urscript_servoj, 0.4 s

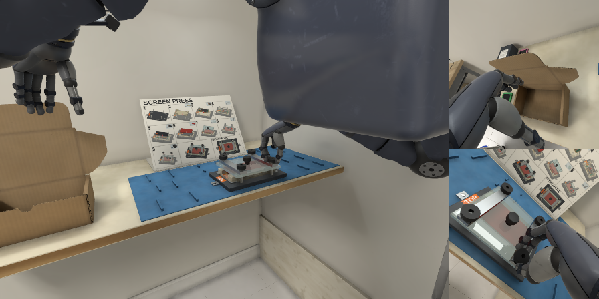R joints 0 23 -21 130 10 -85 23, 425 -165 70, 0 0 -100, 99 15 0, 19, tips 11 29 124, 26 63 125, 6 64 125, -10 41 57, -22 41 52. L joints 31 60 -14 128 41 -111 65, 463 375 267, 0 0 -100, -81 -58 0, 96, tips 15 12 123, 21 -106 124, 4 -106 125, -13 -107 122, -28 -104 102. Torso joints 760. Camera -114 298 301, 85 -45 -27, -48 -88 -3
servoj([0.0012, 0.4093, -0.3597, 2.2670, 0.1668, -1.4802, 0.4048]) # right
rq_move(204) # right
set_thumb([0.011, 0.029, 0.124]) # right
set_index([0.026, 0.063, 0.125]) # right
set_middle([0.006, 0.064, 0.125]) # right
set_ring([-0.010, 0.041, 0.057]) # right
set_little([-0.022, 0.041, 0.052]) # right
servoj([0.5447, 1.0433, -0.2371, 2.2372, 0.7155, -1.9360, 1.1320]) # left
rq_move(0) # left
set_thumb([0.015, 0.012, 0.123]) # left
set_index([0.021, -0.106, 0.124]) # left
set_middle([0.004, -0.106, 0.125]) # left
set_ring([-0.013, -0.107, 0.122]) # left
set_little([-0.028, -0.104, 0.102]) # left
set_torso([0.760])

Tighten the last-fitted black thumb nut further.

servoj([-0.0018, 0.2791, -0.3902, 2.2599, -0.1052, -1.6150, 0.5945]) # right
rq_move(245) # right
set_thumb([0.022, 0.054, 0.115]) # right
set_index([0.022, 0.051, 0.121]) # right
set_middle([0.006, 0.052, 0.120]) # right
set_ring([-0.010, 0.043, 0.056]) # right
set_little([-0.021, 0.041, 0.051]) # right
servoj([0.5507, 1.0396, -0.2428, 2.2369, 0.7128, -1.9405, 1.1324]) # left
